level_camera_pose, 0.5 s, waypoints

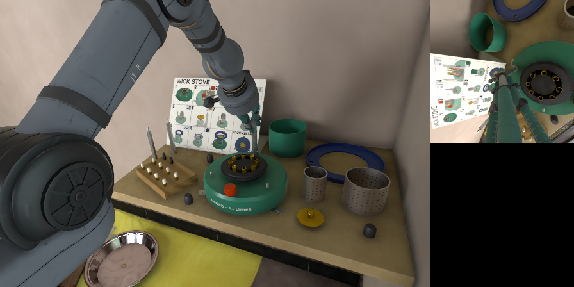R 83 341 753, 26 80 55, 61 30 -73, 19. Base. Camera 523, -5 46 88, 99 11 0
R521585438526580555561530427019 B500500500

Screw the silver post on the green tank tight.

R520585439546578542530532410011 B500501500
